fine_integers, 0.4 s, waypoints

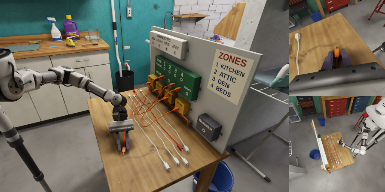R 600 -137 18, -17 -74 -65, -98 22 1, 26. Base. Camera 494 -615 585, 34 78 -52, 91 -40 0
60036,-13713,1810,14930,-18483,6751,2595,0,0,0

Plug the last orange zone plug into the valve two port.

60040,-13792,1454,14939,-18492,6764,0,-4,5,0
